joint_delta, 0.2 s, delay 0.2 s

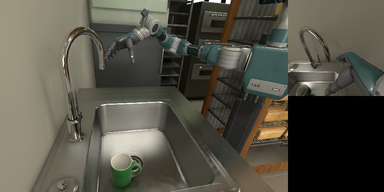R joints 87 103 -65 105 73 -64 77, 466 -543 1145, 55 26 -80, 48 -87 5, 96, tips 15 -12 123, 21 106 124, 4 106 125, -13 107 122, -28 104 102. Torso joints 658. Camera 943 -105 1296, -76 -48 -44, -56 83 6

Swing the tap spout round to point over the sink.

R478407507414417498624500t500500500i500500500
